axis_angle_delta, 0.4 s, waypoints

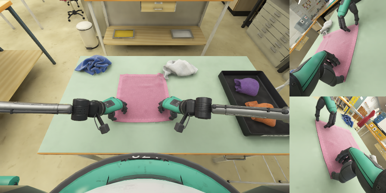R 345 -107 817, 2 2 -100, 70 72 3, 39, tips 15 19 124, 21 73 126, 4 73 125, -12 73 121, -28 74 109. L 341 126 817, 2 -2 -100, -70 71 -3, 39, tips 15 -19 124, 21 -72 126, 4 -74 125, -13 -73 122, -28 -74 109. Base. Head 0 54. Camera 92 0 1371, 54 0 -84, 0 -100 0

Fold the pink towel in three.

right position: 0.5 0.4 -0.2; rotation: 0.71 -0.70 0.00 0.7; gripper: 2.5; thumb: 0.0 0.5 0.0; index: 0.0 -0.9 0.0; middle: 0.0 -0.8 0.0; ring: 0.0 -0.6 0.0; little: 0.0 -0.7 0.0
left position: 0.4 -0.4 -0.3; rotation: -0.70 -0.72 0.00 1.2; gripper: 2.7; thumb: 0.0 -0.5 0.0; index: 0.0 0.9 0.0; middle: 0.0 0.7 0.1; ring: 0.0 0.7 0.0; little: 0.0 0.8 0.0
base: 0.0 0.0 0.0
